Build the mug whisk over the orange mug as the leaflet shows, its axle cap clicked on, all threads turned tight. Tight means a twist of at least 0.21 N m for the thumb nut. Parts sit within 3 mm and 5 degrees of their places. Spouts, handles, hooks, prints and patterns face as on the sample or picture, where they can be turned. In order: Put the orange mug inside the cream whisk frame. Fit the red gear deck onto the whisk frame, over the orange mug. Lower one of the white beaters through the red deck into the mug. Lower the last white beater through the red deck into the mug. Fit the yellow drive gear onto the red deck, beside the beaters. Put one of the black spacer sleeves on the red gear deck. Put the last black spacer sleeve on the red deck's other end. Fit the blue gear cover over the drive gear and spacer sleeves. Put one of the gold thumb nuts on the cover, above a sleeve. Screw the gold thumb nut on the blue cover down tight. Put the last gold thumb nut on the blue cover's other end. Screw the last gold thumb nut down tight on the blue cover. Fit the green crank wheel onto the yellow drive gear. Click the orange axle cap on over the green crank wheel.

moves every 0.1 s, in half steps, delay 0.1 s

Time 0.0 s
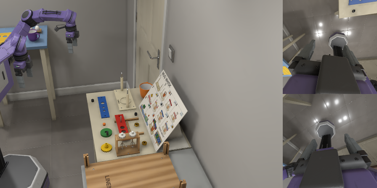C534 R357712586500600500493500400094e304685527 L393725704500600500493500400094e319689740

hold
R500496500 L500496500
R500484500e500484500 L500484500e500484500
R500468500e500468500 L500468500e500468500
R500450500e500452500 L500450500e500452500
R498438500e498442504 L498438500e500444496
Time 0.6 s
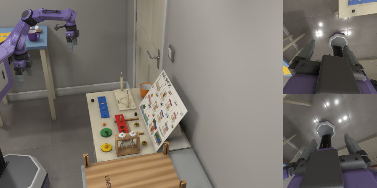C534 R357710586500600500493500400094e304683527 L393723704500600500493500400094e319686740

R498436500e498440504 L498436500e500442496
R498440500e498444502 L500440500e500442498
R500444500e500444500 L500444500e500444498
R500446500e500446500 L500446500e500446500
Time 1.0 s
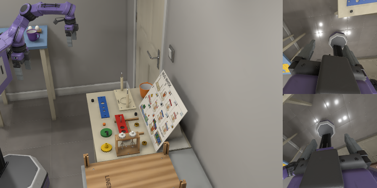C534 R357700586500600500493500400094e304674528 L393712704500600500493500400094e319677739

R502448500e500446500 L500446500e500446500
R500446500e500446500 L500446500e500446500
R500446500e500446500 L500448500e500446500
R500448500e500448498 L500450500e500448502
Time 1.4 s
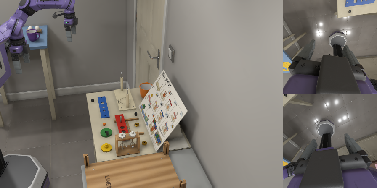C534 R357691586500600500493500400094e304664528 L393703704500600500493500400094e319668739

R500458500e502454494 L500458500e500452506
R500474500e502468494 L500472500e500466506
hold
hold
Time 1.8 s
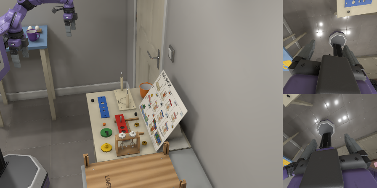C534 R357683586500600500493500400094e304656527 L393696704500600500493500400094e319659740

hold
hold
hold
hold
B503500503
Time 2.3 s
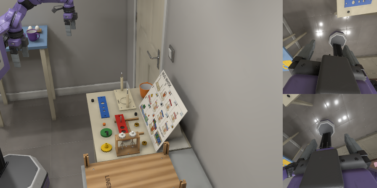C534 R357683586500600500493500400094e304656527 L393695704500600500493500400094e319659740

B512500510
B524500520
L508504502 B536501529
B546502538
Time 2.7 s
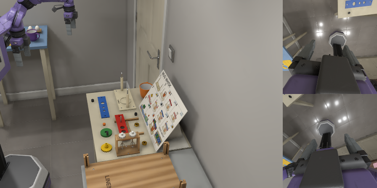C534 R361682588501600500496500400094e311656528 L394694707501600500496500400094e321659741

B555502545
B562503549
R502498504 L500500504 B567503553
B569504556
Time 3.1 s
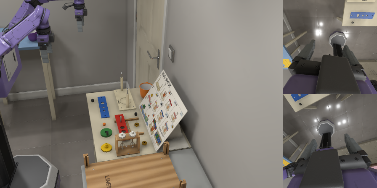C534 R390683600500600500508500400094e346656534 L408695723500600500508500400094e329659747

B568504555
B566503553
L498500501 B561503548
B554502544
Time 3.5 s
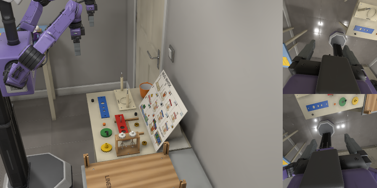C534 R422683622500600500524500403094e389656549 L420695746500600500524500403094e339659757

B545502537
R491498496 B535501527
B523501519
L495496496 B511501508
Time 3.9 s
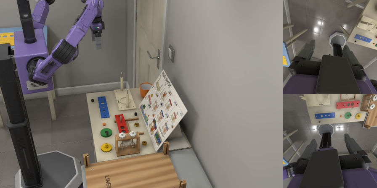C534 R443683640500600500535500406094e418655564 L427696762500600500535500406094e344659764

R493496492 L494496493
R493496492
hold
hold
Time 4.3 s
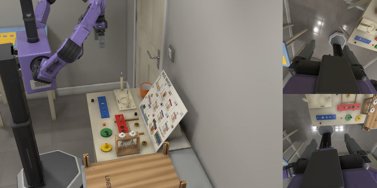C534 R445682641500600500536500407094e421656565 L427695764500600500536500407094e346659765

L505502504
hold
hold
hold
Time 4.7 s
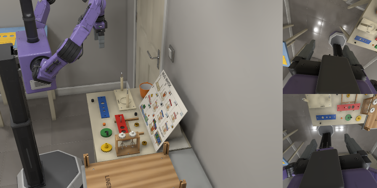C534 R445683641500600500536500407094e421656565 L428696764500600500536500407094e345659765

R504508502500504500500 B500500500
R516520509500510500494
R535544520501520498500
R550564530503528499489
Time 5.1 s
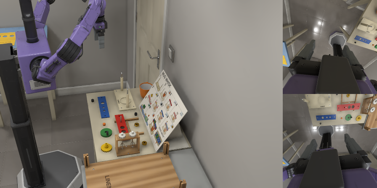C534 R445684641500600500534500406093e422656566 L427695764500600500536500407094e345659765

R565584536503536497500e539528520
R574596540503542497493e545532527
R577602544503546497500e547534532
R578606545503548497494e545534536
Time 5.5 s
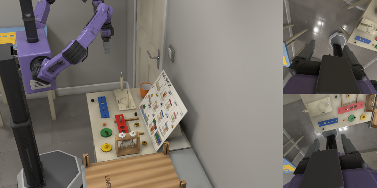C534 R455696647501600501516501401075e428660569 L427695764500600500536500407094e345659765

R579606547504546495500
R580606546506546496494
R580606546506546496500
R580604546506548496494e538538551
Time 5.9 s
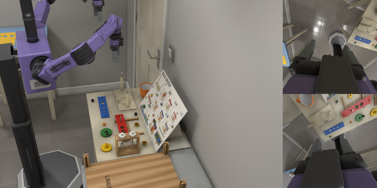C534 R468714655503600502489502401063e435665576 L427695764500600500536500407094e345659765

R580604546506548496500e538542557
R580606546506548496494e536546561
R580606546506546496500e534548566
R579606547508546497493
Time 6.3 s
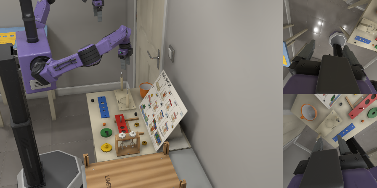C534 R482732662505600504462505408051e441671586 L427695764500600500536500407094e345659765

R580604546507546499500
R579604545507546499496
R574600540505542498500e518566576
R562596537506536496500e514568566
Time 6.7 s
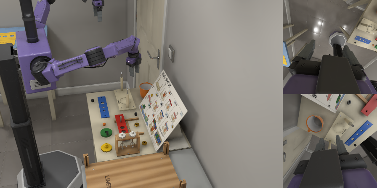C534 R495749670506600505439508421040e446680599 L427695764500600500536500407094e345659765

R547594528505528498500e509566552
R533592519503520497500e506562540
R520576509e504548526
R509556504503506499500
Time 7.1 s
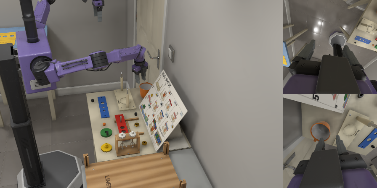C534 R504766675508600506426510434040e448692609 L427695764500600500536500407094e345659765

R504530502
hold
hold
hold
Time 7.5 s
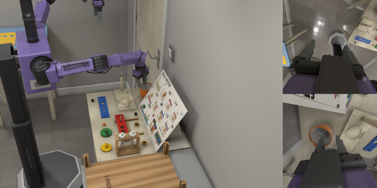C534 R505773676508599507424511436040e448696611 L427695764500600500536500407094e345659765

R500510500
R500524500
R497542501
R497550501
R498550499
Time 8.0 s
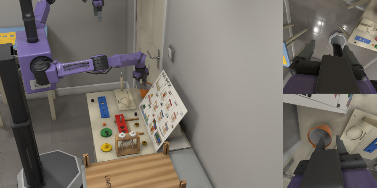C534 R505776676508599507424511436040e448698611 L427695764500600500536500407094e345659765

R500540500
R500524500
R499512502501500498500
hold
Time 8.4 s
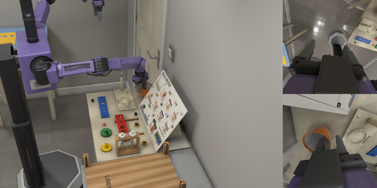C534 R505784676508599507424511436040e448701613 L427695764500600500536500407094e345659765

R500500500500500500460
hold
R500500500500500500500
hold
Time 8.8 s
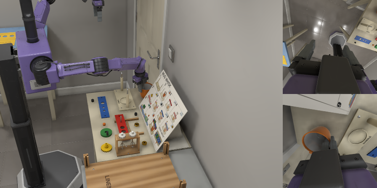C534 R505784676508599507424511436005e448701613 L427695764500600500536500407094e345659765

R498498499
R498488499
R498476499
R498460499500494500500
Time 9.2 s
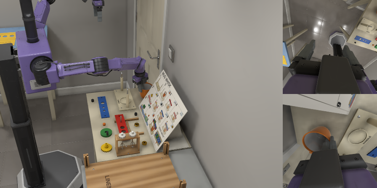C534 R505784676508599507424511436005e448701613 L427695764500600500536500407094e345659765

R495456496498486499500
R493462492498474499500
R489476491498468499500e506492478
R488488488497460501500
